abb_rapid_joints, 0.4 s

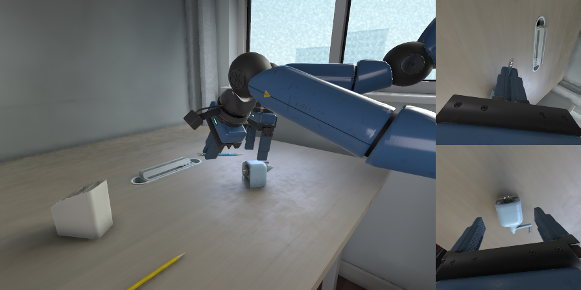R joints -22 38 55 5 -86 142, 625 22 116, 7 12 -99, 86 -51 0, 94. L joints 6 7 104 10 -74 -114, 601 230 168, 60 -11 -79, 75 -28 60, 5. Torso joints 712. Camera 195 600 355, 69 -66 -29, -70 -72 -1
T_ROB_R: MoveAbsJ [-21.8,37.7,54.5,4.6,-85.9,142.5], vmax, fine, tool0;
T_ROB_R: g_MoveTo 94.0;
T_ROB_L: MoveAbsJ [5.8,6.7,103.6,10.3,-74.4,-113.7], vmax, fine, tool0;
T_ROB_L: g_MoveTo 5.5;
Set_torso [712.1];

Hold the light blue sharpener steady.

T_ROB_R: MoveAbsJ [-21.7,38.4,48.6,4.7,-80.7,141.9], vmax, fine, tool0;
T_ROB_R: g_MoveTo 76.0;
T_ROB_L: MoveAbsJ [5.8,6.7,103.7,10.2,-74.4,-113.5], vmax, fine, tool0;
T_ROB_L: g_MoveTo 0.0;
